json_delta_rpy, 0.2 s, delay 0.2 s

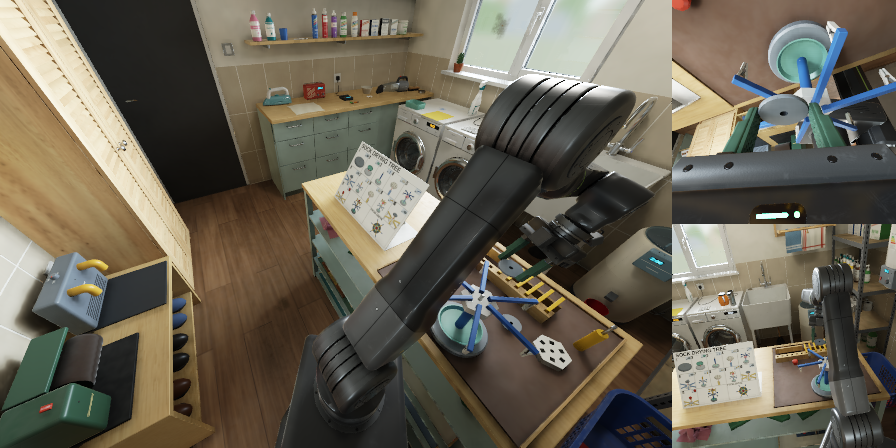R 325 -379 242, -12 45 -89, -97 -25 0, 55. Base. Camera -86 9 712, 73 10 -68, 13 -99 0

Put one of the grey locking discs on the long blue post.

{"arm": {"position": {"x": -22.3, "y": 24.4, "z": -13.4}, "rotation": {"roll": -0.1, "pitch": -0.1, "yaw": -2.5}, "grip": 0.41}}
